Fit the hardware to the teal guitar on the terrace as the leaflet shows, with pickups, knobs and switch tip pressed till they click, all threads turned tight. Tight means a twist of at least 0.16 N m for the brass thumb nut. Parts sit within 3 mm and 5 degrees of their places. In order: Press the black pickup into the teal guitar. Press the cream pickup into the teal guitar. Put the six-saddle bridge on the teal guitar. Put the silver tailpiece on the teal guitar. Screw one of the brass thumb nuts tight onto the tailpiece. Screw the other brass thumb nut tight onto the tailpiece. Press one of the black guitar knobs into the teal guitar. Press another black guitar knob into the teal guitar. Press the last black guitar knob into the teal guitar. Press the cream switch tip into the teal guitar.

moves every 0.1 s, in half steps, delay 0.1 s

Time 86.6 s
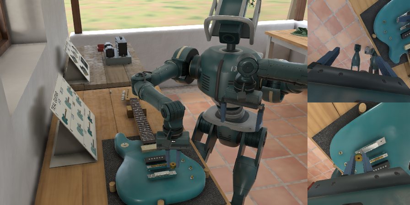C524 R514662471500600500400500506021e487610540 L573626478500600500416500555110e646582468

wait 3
R500512500
R500522500
R500524500
R498518501
R498510501
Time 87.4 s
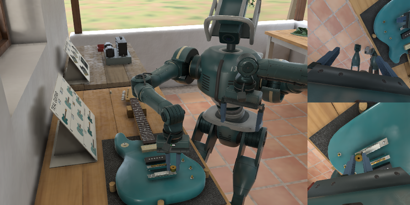C524 R514666471500600500400500506021e487612540 L573626478500600500416500555110e646582468

hold
hold
R500502500500544500500
R500502500503588501500
R500502500503608501500
R499502498502608499500
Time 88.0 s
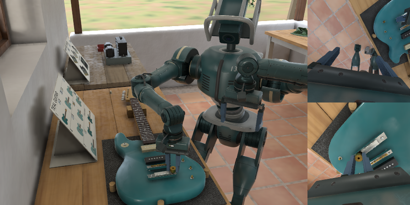C524 R514666471500600500407500536021e487612540 L573626478500600500416500555110e646582468

R499502498500608500500
R497502499503610501500
R497502499503610501500
R497502499503610501500
R497502499501608502500
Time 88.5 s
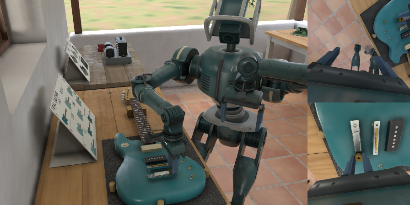C524 R514667471500600500478500597021e487613540 L574626478500600500416500555110e646582468

R497502499503608501500
R497502499502610499500
R497502499502610499500
R497502499503610501500
R497502499503608501500
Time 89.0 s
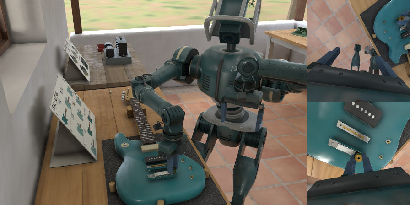C524 R514667470500600500569500573021e487613540 L573626478500600500416500555110e646582468

R497502499502608499500
R498502501500610500500
R498502501502610499500
R498502501502610499500
R498502501503608501500
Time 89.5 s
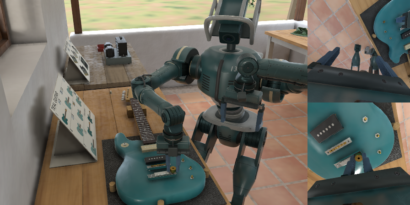C524 R514667470500600500599500484021e487614540 L573626478500600500416500555110e646582468

R498502501503608501500
R498502501502610499500
R498502501502610499500e502512499
R498502501503608501500
R498502501503608501500
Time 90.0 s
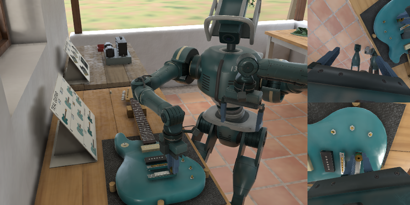C524 R514667471500600500532500405021e487616541 L573626478500600500416500555110e646581468

R498502501503610501500
R498502501503610501500
R498502501502608499500
R498502501502602499500
R498502501502566499500
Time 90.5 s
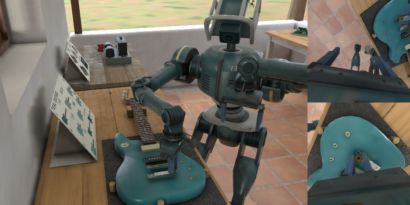C524 R514667471500600500447499415021e487617541 L574626478500600500416500555110e646581468

R498502501502526499500
hold
hold
R498502501502500499510
R498502501502500499509
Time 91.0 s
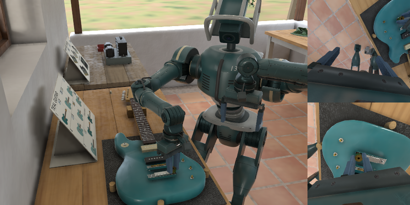C524 R514667471500600499425499434021e487618541 L573626478500600500416500555110e646581468

hold
R502500499
R502498499500492500500
R502498499500456500500
R500500500500416500500
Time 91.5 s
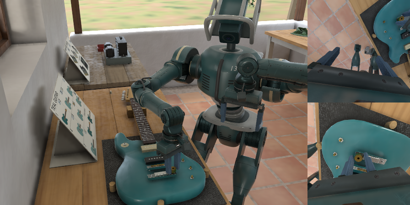C524 R514667471500600500428500431030e487617540 L573626478500600500416500555110e646581468

R500500500500394500500
R500500500498390501500
R500500500497392499500
R500500500497392499500
R500498500498392501500
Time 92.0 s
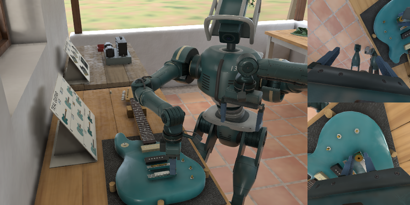C524 R514667471500600500504500400030e487616540 L573626478500600500416500555110e646581468

R500498500498390501500
R500500500500390500500
R500502500500392500500
R502500499500392500500
R500498500497390499500
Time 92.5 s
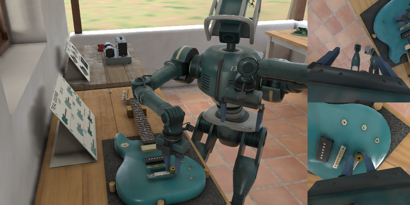C524 R514667471500600501585501447030e487615540 L573626478500600500416500555110e646581468

R500500500497390499500
R500500500497392499500
R502500499500392500500
R500498500500392500500
R500500500498392501500
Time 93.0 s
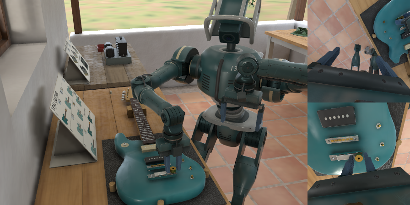C524 R514667471500600500586500550030e487613540 L573626478500600500416500555110e646581468

R500500500497392499500
R500500500500390500500
R498500501500390500500
R500500500498390501500
R500500500497392499500
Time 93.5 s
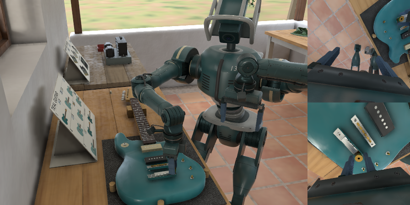C524 R514667471500600500506500600030e487613540 L573626478500600500416500555110e646581468

R500500500499392498500
R500500500500392500500
R500500500498392501500
R500500500498390501500
R500500500500390500500
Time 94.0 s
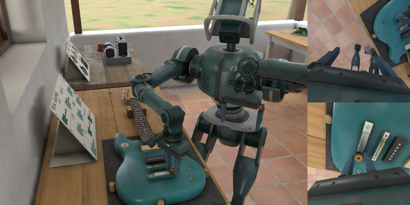C524 R514667471500600500427500568030e487612540 L573626478500600500416500555110e646581468

R500498500500398500500
R500498500500436500500
R500500500500476500500
R500500500500496500500
R500500500500500500470
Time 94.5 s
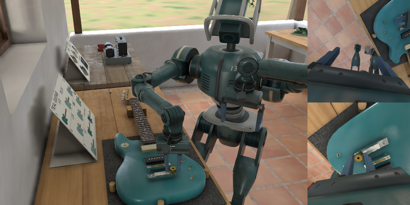C524 R514667471500600501400500507030e487612540 L573626478500600500416500555110e646581468

hold
hold
hold
R499500498500508500500
R499500498500544500500
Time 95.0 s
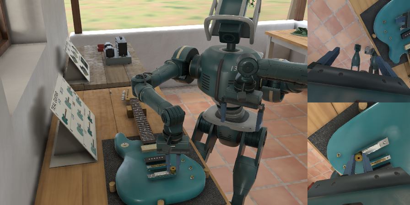C524 R514667471500600501400500507021e487612540 L573626478500600500416500555110e646581468

R499500498500584500500
R499500498500604500500
R497500499500610500500
R497500499500610500500
R497500499503610501500
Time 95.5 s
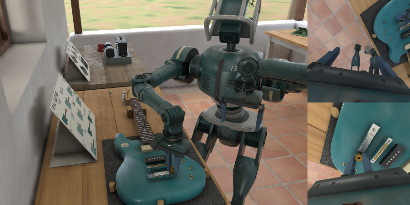C524 R514667471500600500434500575021e486612540 L573626478500600500416500555110e646581468

R497500499503610501500
R497500499503612501500
R497500499501612502500
R498500501501610502500
R498500501502610499500
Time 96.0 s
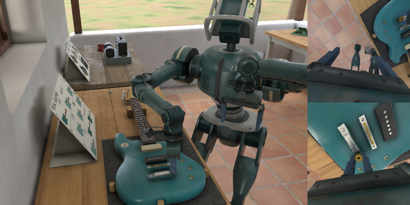C524 R514667471500600500516500599021e487612540 L573626478500600500416500555110e646581468

R498500501502610499500e500510500
R498500501503610501500
R498500501503610501500
R498500501502608499500
R498500501502608499500
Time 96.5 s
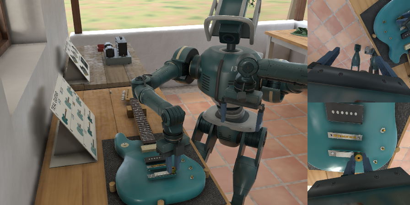C524 R514667470500600500591500541021e487614540 L573626478500600500416500555110e646582468

R498500501502608499500
R498500501502610499500
R498500501503610501500
R498500501503610501500
R498500501503608501500
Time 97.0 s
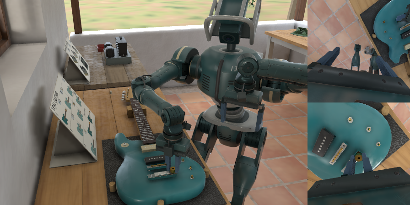C524 R514667470500600500585500447021e487615540 L573626478500600500416500555110e646582468

R498500501503608501500
R498500501503608501500
R498500501501610502500
R498500501501610502500
R500500500502610499500e501510502
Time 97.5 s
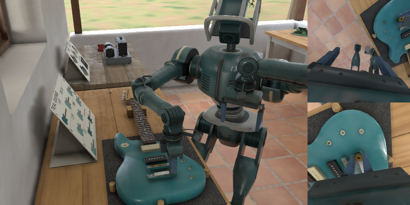C524 R514667471500600500493500400021e487616540 L573626478500600500416500555110e646582468

R500500500502608499500
R500500500502602499500
R500500500502566499500
hold
hold
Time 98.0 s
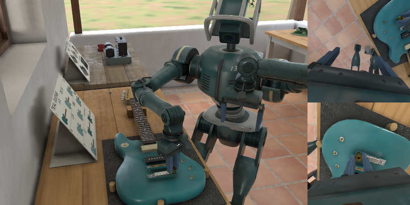C524 R514667471500600500425500434021e487617540 L573626478500600500416500555110e646582468

R499500498500500500500
hold
hold
R499500498500500500510
R499500498500500500509
R500500500
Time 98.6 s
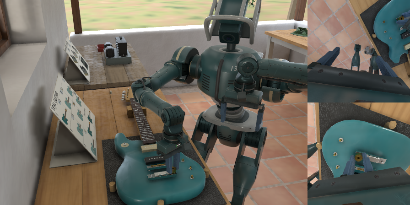C524 R514667471500600500424500434028e487617540 L573626478500600500416500555110e646582468

hold
R501500502500492500500
R500500500500456500500
R500500500500416500500
R500500500499396498500
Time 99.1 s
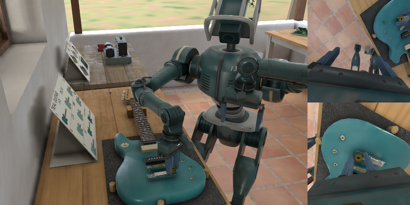C524 R514667471500600500440500420030e487617540 L573626478500600500416500555110e646582468

R500500500497392499500
R499500498498392501500
R500500500498390501500
R502500499498390501500
R500500500499392498500
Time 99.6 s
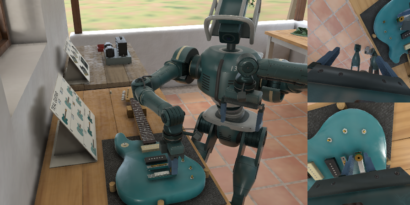C524 R514667471500600500533500405030e487615540 L573626478500600500416500555110e646582468

R500500500500392500500
R500500500498392501500
R500500500497390499500
R500500500499390498500
R500500500498392501500
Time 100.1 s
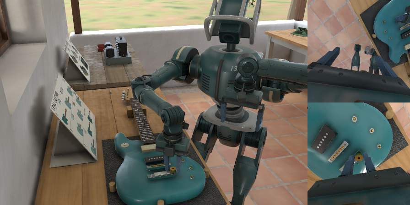C524 R514667471500600500597500475030e487614540 L573626478500600500416500555110e646582468

R500500500498392501500
R500500500498392501500
R500500500499392498500
R500500500499390498500
R500500500498390501500
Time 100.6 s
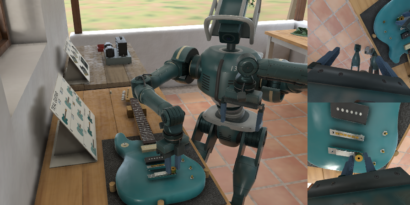C524 R514667471500600500575500566030e487613540 L573626478500600500416500555110e646582468

R500500500498392501500
R500500500500392500500
R500500500500392500500
R500500500499390498500
R500500500499390498500
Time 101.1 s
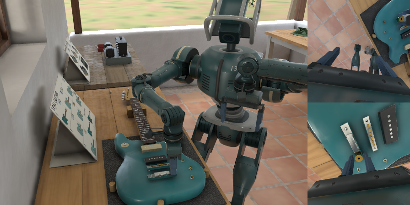C524 R514667471500600500487500599030e487613540 L573626478500600500416500555110e646582468

R500500500498392501500
R500500500498392501500
R500500500498390501500
R500500500499390498500
R500500500499398498500
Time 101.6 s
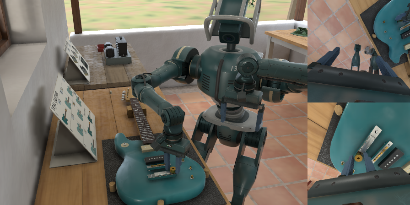C524 R514667471500600500406500535030e487612540 L573626478500600500416500555110e646582468

R500500500500436500500
R500500500498476501500
hold
R500500500500500500470
R500500500
